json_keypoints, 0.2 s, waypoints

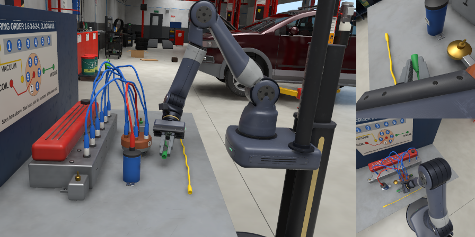R 424 169 872, 13 77 -62, 99 -17 0, 16. Base. Camera 456 1227 1293, -6 -96 -27, -100 5 6
{"arm": {"points": [408.3, 75.9, 946.5, 406.5, 171.6, 871.9, 441.7, 165.6, 871.9]}, "base": [0.0, 0.0, 0.000]}

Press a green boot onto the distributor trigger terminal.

{"arm": {"points": [407.0, 67.0, 987.8, 397.2, 151.9, 903.0, 417.5, 151.9, 903.0]}, "base": [0.1, 0.0, 0.000]}
